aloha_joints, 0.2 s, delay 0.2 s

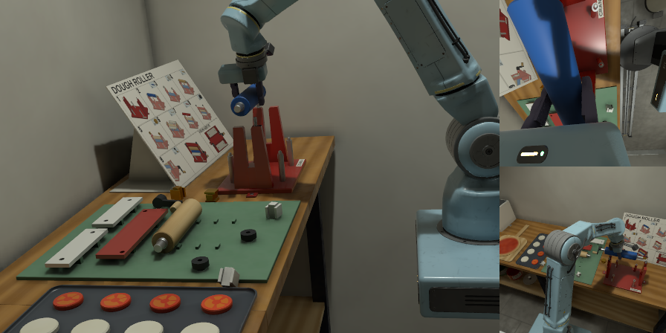R joints -6 21 -27 97 -25 70 -127, 522 -169 204, -1 -26 -97, -100 -1 1, 43. Torso joints 497. Base. Camera 189 1203 469, 25 -93 -29, -97 -23 -11
[-0.104, 0.367, -0.474, 1.694, -0.434, 1.220, -2.210, 0.60, 0.497, 0.000, 0.000, 0.000]

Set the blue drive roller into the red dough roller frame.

[-0.005, 0.425, -0.478, 1.712, -0.359, 1.099, -2.271, 0.49, 0.497, 0.000, 0.000, 0.000]
